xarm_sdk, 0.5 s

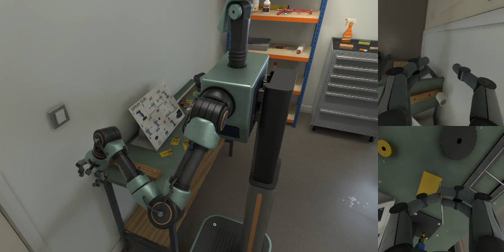R 448 -623 40, 2 -4 -100, -83 -56 0, 1, tips 0 -10 129, 12 8 131, -12 7 131. L 511 390 264, 48 17 -86, 85 15 50, 45, tips 0 32 145, 12 -31 146, -12 -31 146. Base. Camera -152 860 979, 35 -75 -57, -91 -41 -3
right.set_servo_cartesian([447.8, -622.6, 39.6, 179.9, -2.4, -55.7])
right.set_gripper_position(5)
right.move_thumb(0.0, -10.4, 128.9)
right.move_index(11.5, 7.7, 130.5)
right.move_middle(-11.5, 7.0, 130.6)
left.set_servo_cartesian([511.3, 389.8, 263.6, 149.9, -4.3, 102.2])
left.set_gripper_position(305)
left.move_thumb(0.0, 31.7, 144.9)
left.move_index(11.5, -30.7, 146.3)
left.move_middle(-11.5, -30.7, 146.1)
base.move(0.0, 0.0, 0.0)

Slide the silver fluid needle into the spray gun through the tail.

right.set_servo_cartesian([466.4, -622.2, 68.9, 182.6, -13.1, -58.3])
right.set_gripper_position(2)
right.move_thumb(0.0, -5.5, 125.9)
right.move_index(11.5, 3.6, 128.2)
right.move_middle(-11.5, 3.1, 128.6)
left.set_servo_cartesian([511.3, 389.9, 263.5, 149.9, -4.4, 102.2])
left.set_gripper_position(306)
left.move_thumb(0.0, 31.3, 144.8)
left.move_index(11.5, -31.1, 146.3)
left.move_middle(-11.5, -30.4, 146.0)
